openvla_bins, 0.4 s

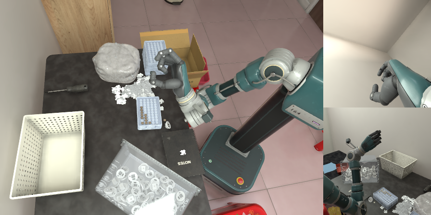R -28 -116 604, -91 -22 -35, 30 -93 -20, 15, tips 18 26 107, 17 68 108, 6 44 74, -10 40 66, -21 39 60. Camera 949, 10 -49 -87

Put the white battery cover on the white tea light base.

120 155 139 179 117 103 39 128 128 128 128 128 128 128 128 128 128 128 128 128 128 128
